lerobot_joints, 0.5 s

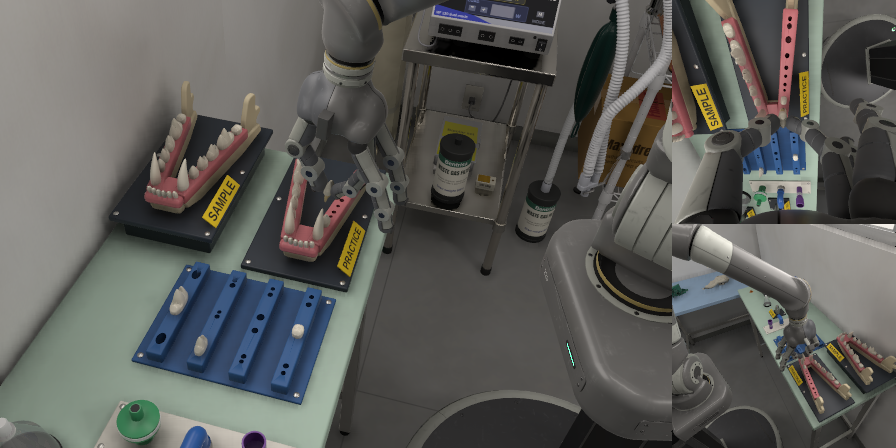R joints -51 15 -79 123 4 60 148, 454 -153 142, 7 -3 -100, -91 40 -7, 5, tips 0 -17 176, 30 95 176, 0 12 178, -30 96 176. Torso joints 705. Base. Camera 480 554 746, -4 -72 -70, -100 1 5
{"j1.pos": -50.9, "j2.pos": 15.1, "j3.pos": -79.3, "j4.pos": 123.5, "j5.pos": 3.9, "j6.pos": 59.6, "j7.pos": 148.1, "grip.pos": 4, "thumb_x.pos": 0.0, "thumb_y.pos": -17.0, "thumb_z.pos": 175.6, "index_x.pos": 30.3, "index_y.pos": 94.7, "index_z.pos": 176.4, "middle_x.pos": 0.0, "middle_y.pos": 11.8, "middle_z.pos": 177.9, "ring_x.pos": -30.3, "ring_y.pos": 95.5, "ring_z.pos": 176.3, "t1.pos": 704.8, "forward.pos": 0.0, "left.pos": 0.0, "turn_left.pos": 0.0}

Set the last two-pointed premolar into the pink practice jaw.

{"j1.pos": -34.5, "j2.pos": 26.8, "j3.pos": -70.1, "j4.pos": 119.0, "j5.pos": 10.7, "j6.pos": 67.6, "j7.pos": 135.1, "grip.pos": 0, "thumb_x.pos": 0.0, "thumb_y.pos": -7.6, "thumb_z.pos": 172.2, "index_x.pos": 30.3, "index_y.pos": 94.3, "index_z.pos": 176.5, "middle_x.pos": 0.0, "middle_y.pos": -2.1, "middle_z.pos": 172.0, "ring_x.pos": -30.3, "ring_y.pos": 95.4, "ring_z.pos": 176.4, "t1.pos": 704.6, "forward.pos": 0.2, "left.pos": 0.0, "turn_left.pos": 0.0}
